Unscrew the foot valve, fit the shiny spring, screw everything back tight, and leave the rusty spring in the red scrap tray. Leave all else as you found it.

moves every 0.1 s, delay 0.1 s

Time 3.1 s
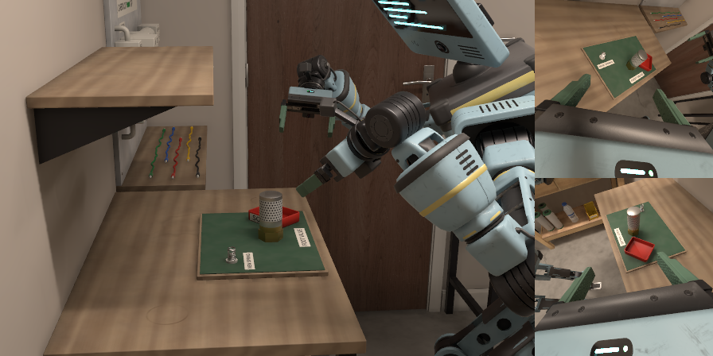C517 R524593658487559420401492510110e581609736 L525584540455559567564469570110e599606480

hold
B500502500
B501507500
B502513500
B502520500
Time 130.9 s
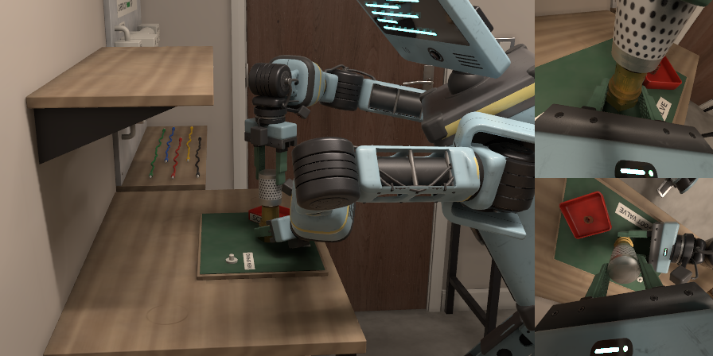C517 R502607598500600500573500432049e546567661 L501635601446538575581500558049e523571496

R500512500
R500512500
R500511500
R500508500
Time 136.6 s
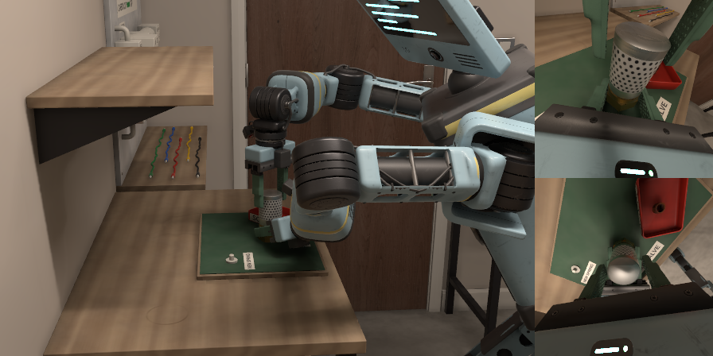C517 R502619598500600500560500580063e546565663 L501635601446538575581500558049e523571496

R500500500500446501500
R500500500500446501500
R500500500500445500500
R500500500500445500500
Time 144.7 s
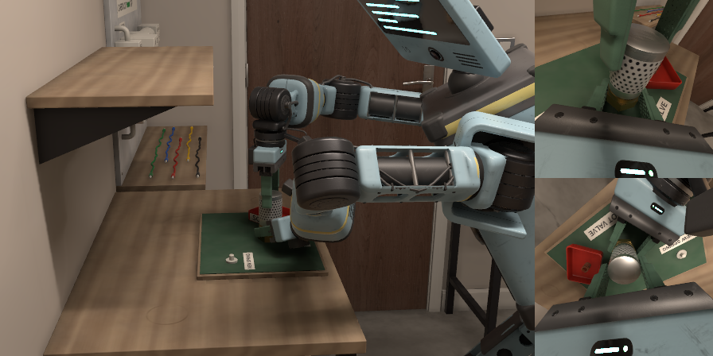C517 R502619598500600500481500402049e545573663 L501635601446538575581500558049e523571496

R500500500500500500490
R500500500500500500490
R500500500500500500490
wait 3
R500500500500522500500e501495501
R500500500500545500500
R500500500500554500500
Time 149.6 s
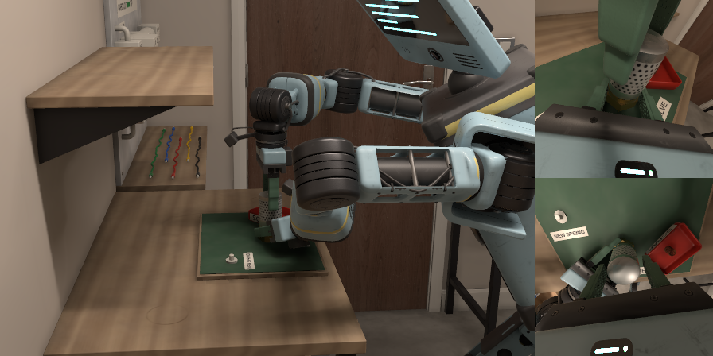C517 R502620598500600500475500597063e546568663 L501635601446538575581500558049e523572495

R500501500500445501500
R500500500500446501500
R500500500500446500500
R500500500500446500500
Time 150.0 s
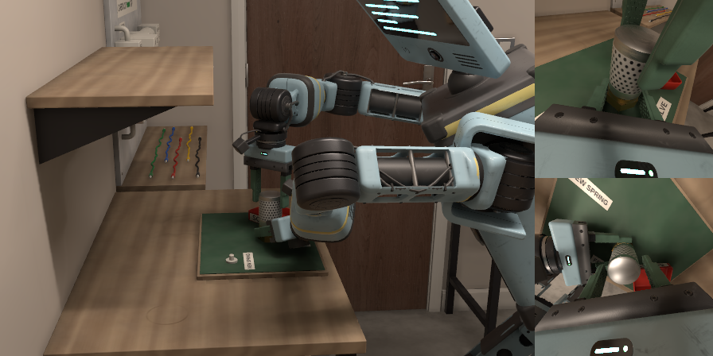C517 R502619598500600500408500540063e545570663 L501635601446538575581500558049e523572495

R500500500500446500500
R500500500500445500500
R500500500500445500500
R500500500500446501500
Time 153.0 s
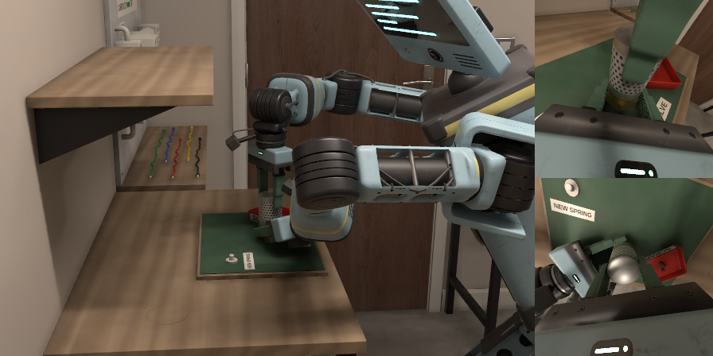C517 R502620598500600500464500593049e546568663 L501635601446538575581500558049e523571496

R500500500500552500500
R500500500500551499500
R500500500500552500500e500495500
R500500500500552500500
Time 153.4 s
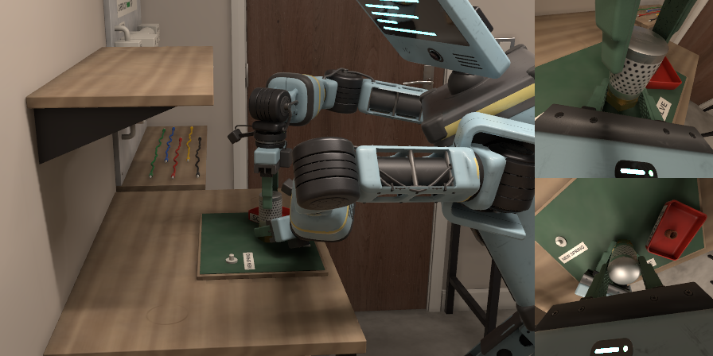C517 R502620598500600501529499596049e546568662 L501635601446538575581500558049e523571496

R500500500499552500500
R500500500500552500500
R500500499500550500500e502493500
R500500499499533500500
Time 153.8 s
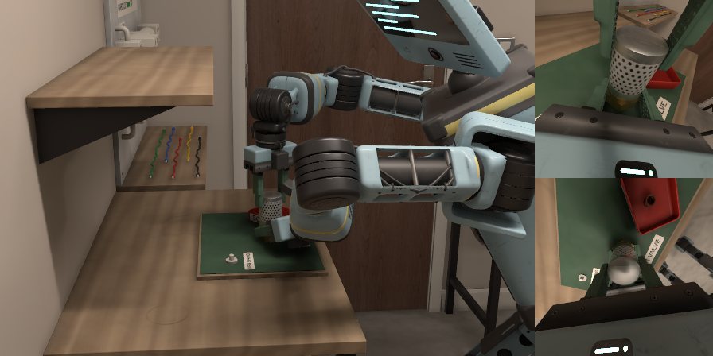C517 R503620599500600501590500543050e546565662 L501635601448538576582500557049e523571495

hold
R499500500
hold
R499500499500503500527 L499500499501498500527
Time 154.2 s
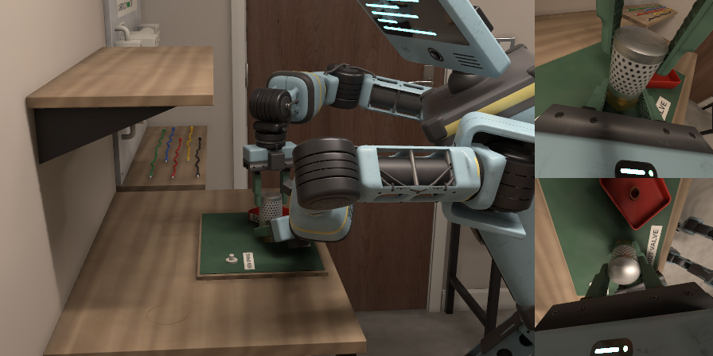C517 R503620599500600500594500534049e546564663 L501635601448538576582500557049e523571495

hold
hold
hold
R501499501 L501499500
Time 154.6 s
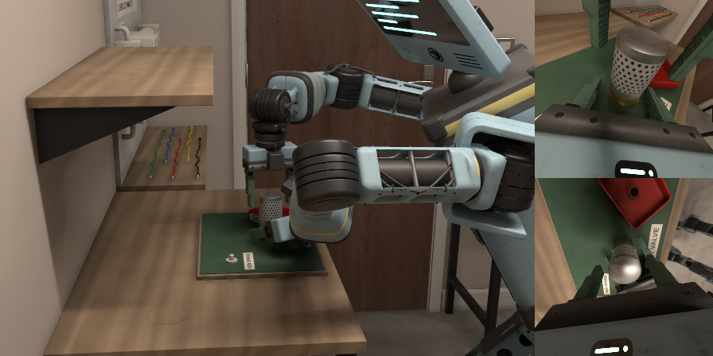C517 R502620598500600500595500532076e546564662 L501635601446537576582500558076e523572495

R500492500 L504497495
R500482500500500501500 L507495489
R503471500499499504500 L511491484
R506465502497499509500 L515488480
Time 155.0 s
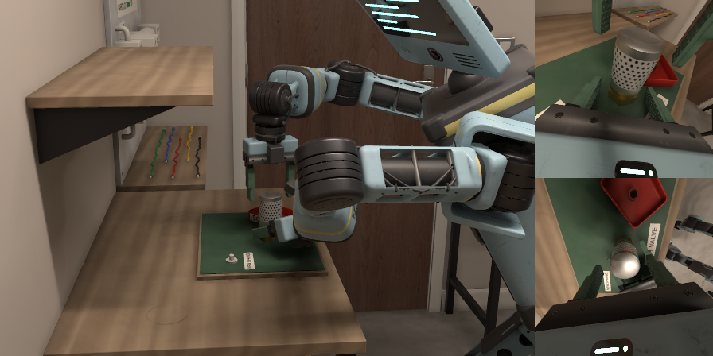C517 R503613598498600499595502532076e547561663 L504633597446537576581500558076e525570491

R508466504495500513500 L518483476
R510472505494501516500 L519480474
R510477504493500518500 L515482479
R510482503493500517500 L511489486
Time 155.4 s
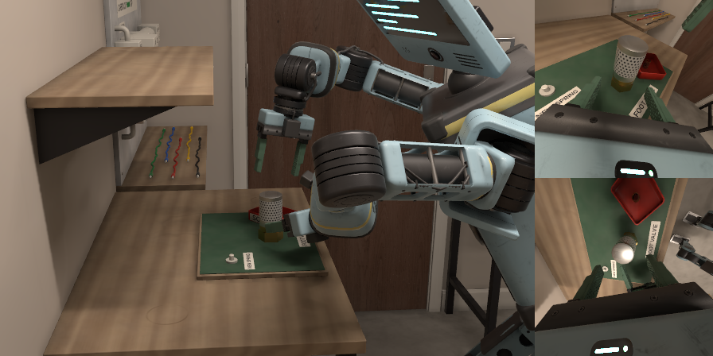C517 R506601600478597492592523531076e551555672 L511626588446537576581500558076e530566482

R507488503495500513500 L505495493
R505493502497500508500
R502497500498500504500
hold
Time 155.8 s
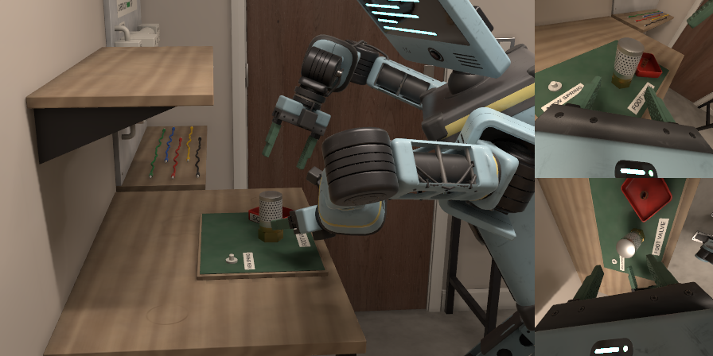C517 R509596601462591485587541529076e557552682 L513624585446538576581500558076e533564477

hold
hold
hold
hold
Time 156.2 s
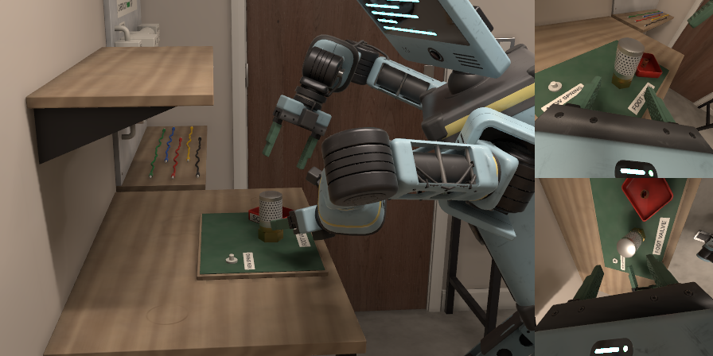C517 R509596601462591485587541529076e557552682 L513624585446537576581500558076e533564478

hold
hold
hold
hold
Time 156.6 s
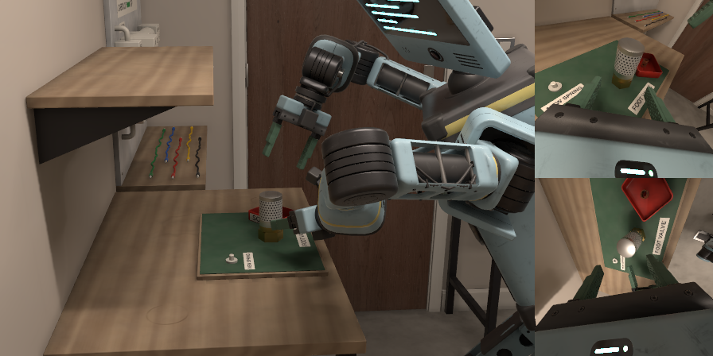C517 R509597601462591485587541529076e557552682 L513624585446537576581500558076e533564478

done
